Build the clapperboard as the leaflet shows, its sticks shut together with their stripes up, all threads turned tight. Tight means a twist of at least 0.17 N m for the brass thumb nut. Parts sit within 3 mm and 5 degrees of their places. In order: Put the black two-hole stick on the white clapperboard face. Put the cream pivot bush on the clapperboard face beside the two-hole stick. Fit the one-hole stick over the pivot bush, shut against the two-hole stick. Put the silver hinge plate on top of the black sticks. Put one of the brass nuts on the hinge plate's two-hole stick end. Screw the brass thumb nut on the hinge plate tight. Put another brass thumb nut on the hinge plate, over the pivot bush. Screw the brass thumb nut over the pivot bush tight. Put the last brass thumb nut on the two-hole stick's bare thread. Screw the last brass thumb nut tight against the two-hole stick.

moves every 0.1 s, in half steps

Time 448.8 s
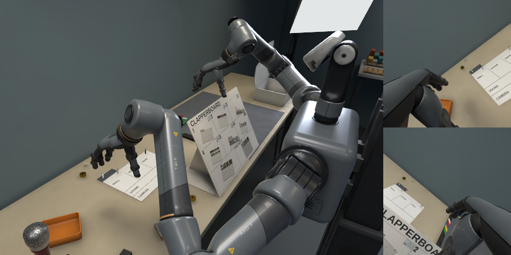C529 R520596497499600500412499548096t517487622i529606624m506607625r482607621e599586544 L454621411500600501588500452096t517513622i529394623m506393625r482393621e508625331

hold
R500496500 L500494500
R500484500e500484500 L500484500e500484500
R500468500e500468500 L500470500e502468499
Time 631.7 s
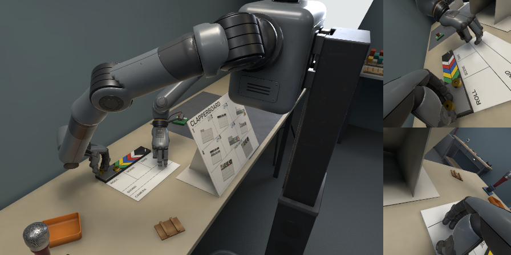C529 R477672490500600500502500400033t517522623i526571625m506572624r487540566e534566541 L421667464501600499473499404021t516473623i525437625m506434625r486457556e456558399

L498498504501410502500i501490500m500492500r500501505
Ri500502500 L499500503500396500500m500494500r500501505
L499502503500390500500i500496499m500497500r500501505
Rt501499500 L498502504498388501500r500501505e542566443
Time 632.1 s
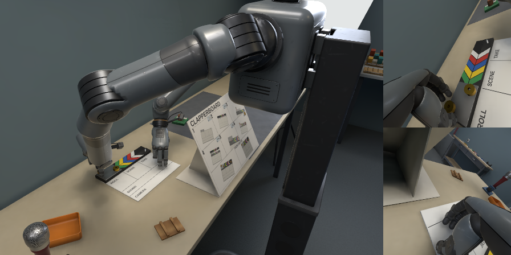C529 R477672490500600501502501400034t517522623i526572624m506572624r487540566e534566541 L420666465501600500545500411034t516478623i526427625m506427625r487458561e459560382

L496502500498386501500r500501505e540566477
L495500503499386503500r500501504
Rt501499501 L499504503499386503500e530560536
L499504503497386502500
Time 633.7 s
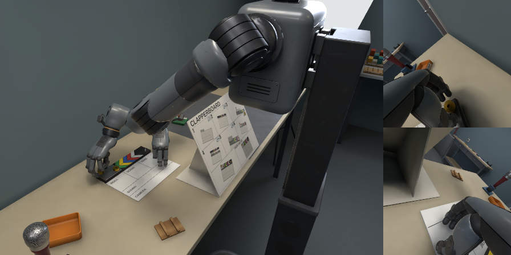C529 R477672490500600501502501400034t517522623i526572624m506572624r487540566e534566541 L420667464501600500547500589034t516478623i526428624m506427625r487460567e477583417

hold
hold
Lt501498500i500501500m500503500
Lt501495500i500503500m500505500
L500502500m500505500
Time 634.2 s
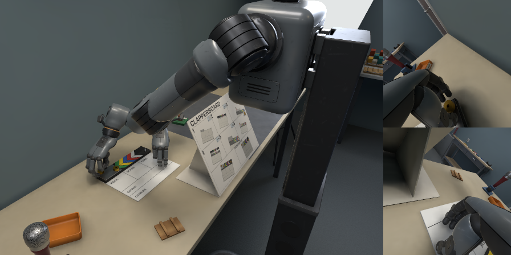C529 R477672490500600500502500400034t517521623i526572624m506572624r487540566e534566541 L420667465501600500547500588031t517477623i526429624m506430625r487460567e477583418

Lt500496500i500503500m500505500
Lt500497500i500503500m500505500
Ri500501501 Lt500497500i500503500m500505500
Rt500499501 Lt500497500i500503500m500505500
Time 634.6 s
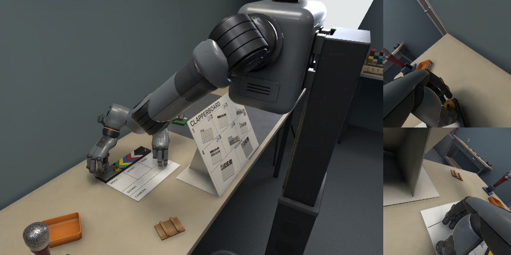C529 R477672490500600500502500400034t517521623i526572625m506572624r487540566e534566541 L420667465501600500547500588022t517473623i525433624m506436625r487460567e477583418

Lt500501500i500503500m500505500
Li500503501m500500499
Li500503500m500499499
Ri500502500 Li500504500
Li499505500
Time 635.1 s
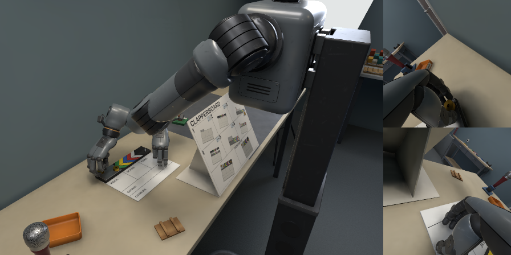C529 R477672490500600500502500400034t517522624i526571625m506572624r487540566e535566541 L420667464501600500547500588021t517474624i525437625m506436624r487460567e477583418

Rt500499500 Li500502500
Lt500495499m500502499r500500499
Lt500492498i500502498m500503499r500500497
Ri500502500
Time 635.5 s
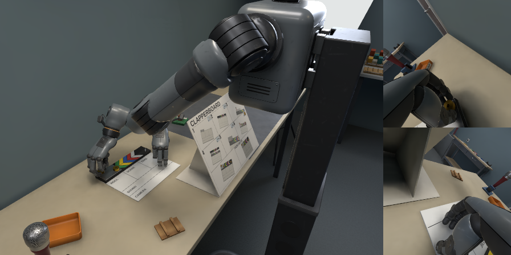C529 R477672490500600500502500400034t517522624i526572625m506572624r487540566e535566541 L420667465501600500547500588018t517472623i525437624m506437624r487460565e477583418

Lt500493499i500504499m500503500r500500497
Lt501492499i500505499m500504499r500500497
L498502501t501491498i500506499m500505498r500500497
Rt500498500 Lr500500497
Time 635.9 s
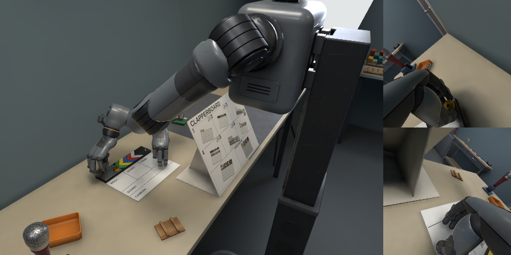C529 R477672490500600500502500400034t517522624i526572625m506572624r487540566e535566541 L420667465501600500547500588017t517471623i525438624m506437624r487460561e477583418

L500502500500502500500t501490497i499506498m500506498r500500497
L500502500500514500500e491500478
L498502501500532500500r500499497
L500502500500552500500
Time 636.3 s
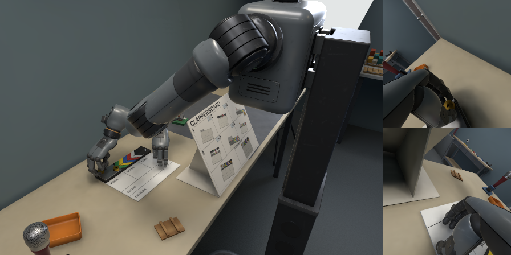C529 R477672490500600500502500400034t517522623i526572625m506572624r487540566e535566541 L420667465500600500561500580016t517471623i525438624m506438624r487459558e476583413

Ri500501500 L500504500500570500500
L498504501502592499500t500489497r500499499e472486407
L500504500502606499500t500487497i499507498m500506498
Rt500499501 L500504500501612497500t501486496r500499499e468460404
